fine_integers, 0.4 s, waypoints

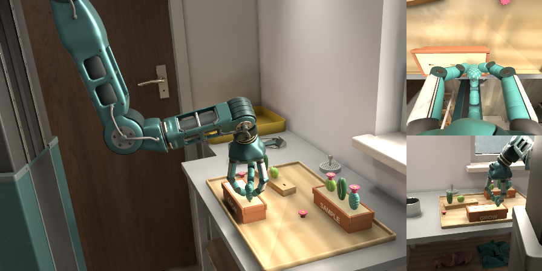R 421 108 88, 0 0 -100, -22 -98 0, 19, tips 0 -18 152, 15 9 152, -15 8 152. Base. Camera 374 -842 595, -6 94 -34, 100 3 -9
42110,10785,8779,31204,-3486,37,1880,0,-1844,15184,1531,884,15188,-1471,849,15183,0,0,0

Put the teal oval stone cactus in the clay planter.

42113,10779,7794,31206,-3496,38,332,0,-114,14365,-495,-431,13960,541,-408,13873,-10,0,2
